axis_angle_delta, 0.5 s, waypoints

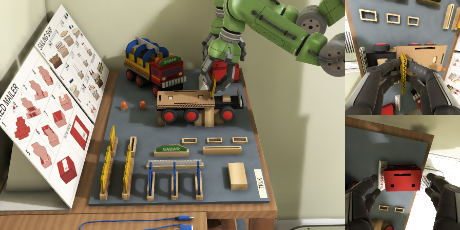R 432 -307 98, 0 0 -100, -98 -20 0, 106, tips 18 -61 146, 18 61 146, -18 61 146, -18 -60 146. L 487 -3 129, 30 0 -95, 95 0 30, 0, tips 18 7 146, 18 -8 146, -18 -8 146, -18 7 146. Base. Camera 578 1554 833, 2 -89 -46, -100 -1 -3

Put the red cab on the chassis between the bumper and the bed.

right position: 0.0 0.0 0.0; gripper: 10.6; thumb: 0.0 0.0 0.0; index: 0.0 0.0 0.0; middle: 0.0 0.0 0.0; ring: 0.0 0.0 0.0
left position: 0.0 0.1 -0.3; rotation: 0.07 -0.97 0.24 2.0; thumb: 0.0 -1.4 -0.7; index: 0.0 2.1 -1.1; middle: 0.0 2.1 -1.1; ring: 0.0 -2.1 -1.1
base: 0.0 0.0 0.0
